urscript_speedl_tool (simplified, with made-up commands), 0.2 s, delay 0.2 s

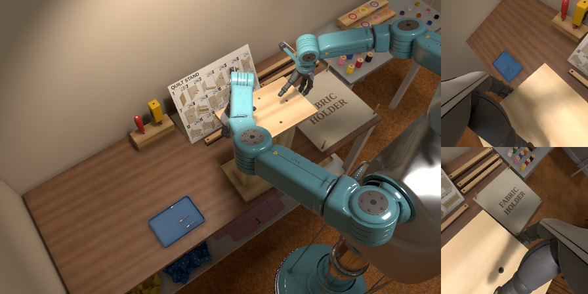R 230 1132 888, -45 85 -29, 72 53 45, 96, tips 15 -12 123, 21 106 124, 4 106 125. L 46 1130 770, 44 85 29, 71 -53 46, 96, tips 15 12 123, 21 -108 123, 4 -108 125. Base. Camera 2397, -2 86 51, 100 2 0

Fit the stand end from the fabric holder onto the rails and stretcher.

right: speedl(in_tool([-0.024, 0.031, 0.014, -0.02, 0.08, -0.02]), a=5)
right: rq_move(20)
right: set_thumb([0.000, 0.000, 0.000])
right: set_index([0.000, 0.000, 0.000])
right: set_middle([0.002, 0.001, 0.006])
left: speedl(in_tool([-0.025, -0.009, 0.029, -0.01, 0.04, 0.03]), a=5)
left: rq_move(17)
left: set_thumb([0.000, 0.000, 0.000])
left: set_index([0.000, 0.000, 0.000])
left: set_middle([0.000, 0.000, 0.000])
set_base([0.000, 0.000, 0.00])
